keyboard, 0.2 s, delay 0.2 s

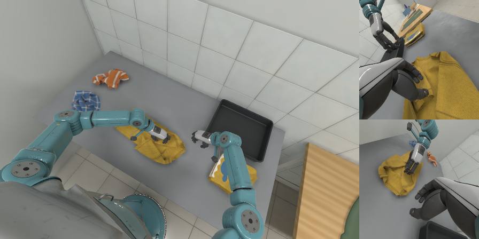R 160 799 295, 0 100 0, -75 0 67, 27, tips 15 26 124, 21 68 125, 4 68 125. L -46 869 332, 0 100 0, -99 0 17, 28, tips 15 -26 124, 21 -68 125, 4 -68 125. Base. Camera 1692, 6 88 47, 100 -7 0

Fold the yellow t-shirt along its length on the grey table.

L> d1 f7 s1 x1
